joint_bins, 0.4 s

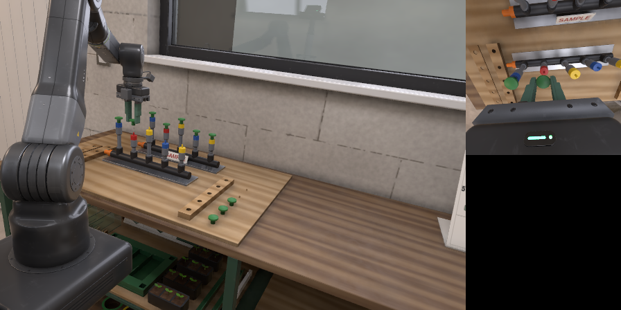R joints -29 39 71 0 71 30, 574 216 192, -1 0 -100, 0 -100 0, 27. Torso joints 478. Base. Camera -348 -562 508, 87 36 -34, 41 -91 10

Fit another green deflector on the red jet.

129 128 129 128 127 127 54 128 128 128 128
